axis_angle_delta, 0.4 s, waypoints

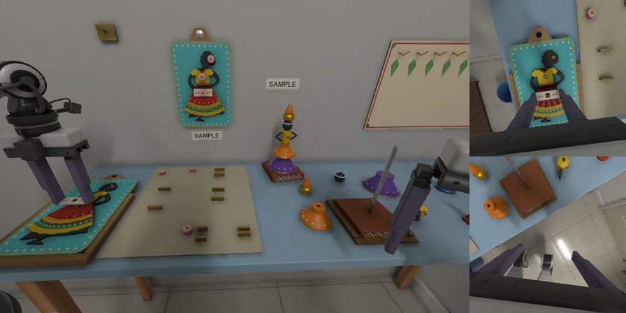R 440 -95 95, 0 0 -100, 0 -100 0, 128. L 203 571 54, 0 0 -100, 62 -78 0, 58. Base. Head 36 26. Camera 144 54 334, 73 53 -44, 59 -81 0

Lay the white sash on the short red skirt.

right position: 0.0 0.0 0.1
left position: 0.0 0.0 -0.8; rotation: 0.38 -0.24 -0.89 0.5; gripper: 5.3
base: 0.0 0.0 0.0
